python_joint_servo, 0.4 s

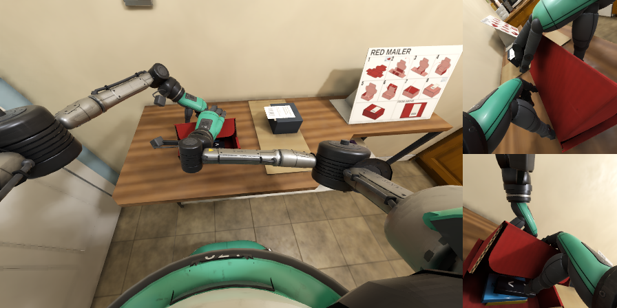R joints 59 15 -84 104 -14 -102 90, 511 23 936, 52 -14 -84, 81 -22 54, 96, tips 15 -9 124, 21 104 125, 4 106 126, -12 106 122, -28 104 102. L joints 80 22 -83 50 115 -69 -69, 580 68 887, -7 -1 -100, -2 100 -1, 65, tips 15 7 124, 14 -101 125, 6 -44 74, -10 -40 66, -21 -39 60. Torso joints 283. Base. Head -6 49. Camera 113 -7 1327, 58 -6 -81, -10 -100 1
right.servo_j([1.032, 0.253, -1.462, 1.808, -0.252, -1.782, 1.565])
right.gripper.move(0.096)
right.move_thumb(0.015, -0.009, 0.124)
right.move_index(0.021, 0.104, 0.125)
right.move_middle(0.004, 0.106, 0.126)
right.move_ring(-0.012, 0.106, 0.122)
right.move_little(-0.028, 0.104, 0.102)
left.servo_j([1.389, 0.376, -1.448, 0.867, 2.008, -1.210, -1.206])
left.gripper.move(0.065)
left.move_thumb(0.015, 0.007, 0.124)
left.move_index(0.014, -0.101, 0.125)
left.move_middle(0.006, -0.044, 0.074)
left.move_ring(-0.010, -0.040, 0.066)
left.move_little(-0.021, -0.039, 0.060)
torso.move(0.283)
base.move(0.000, 0.000, 0.000)
head.move(-0.098, 0.861)

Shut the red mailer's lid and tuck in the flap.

right.servo_j([1.015, 0.296, -1.397, 1.998, -0.080, -1.830, 1.479])
right.move_thumb(0.015, -0.011, 0.124)
right.move_index(0.021, 0.106, 0.124)
right.move_middle(0.004, 0.107, 0.126)
right.move_ring(-0.012, 0.107, 0.122)
left.servo_j([1.389, 0.377, -1.448, 0.868, 2.008, -1.214, -1.209])
left.move_index(0.017, -0.102, 0.125)
left.move_middle(0.006, -0.043, 0.074)
left.move_ring(-0.011, -0.040, 0.066)
